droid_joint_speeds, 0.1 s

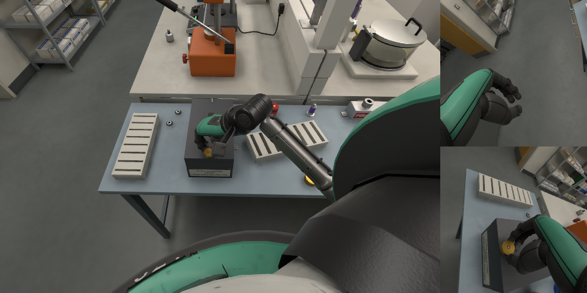R joints -10 24 -7 127 29 -75 -7, 377 -174 135, -1 1 -100, 88 47 -1, 12, tips 11 33 123, 23 64 126, 6 55 122, -10 42 56, -22 42 51. L joints -10 36 37 127 49 -92 -3, 364 427 277, 1 1 -100, -100 0 -1, 9, tips 14 -35 124, 23 -59 126, 6 -59 125, -10 -41 66, -21 -40 59. Torso joints 440. Base. Head -29 54. Camera 67 -37 629, 51 -28 -82, -48 -88 0

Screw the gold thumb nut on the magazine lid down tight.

[-0.09, -0.33, -0.15, 0.12, -0.91, -0.15, 0.75, 1.00, 0.000, 0.000, 0.000, 0.003, -0.011, -0.008, 0.000, 0.000, 0.000, -0.001, 0.011, -0.001, 0.000, 0.000, 0.000, 0.01, 0.01, -0.01, -0.01, 0.00, 0.00, 0.00, 0.91, 0.000, 0.000, 0.000, 0.000, 0.000, 0.000, 0.000, 0.000, 0.000, 0.000, 0.000, 0.000, 0.000, 0.000, 0.000, 0.000, 0.000, 0.000, 0.00, 0.00, 0.00]
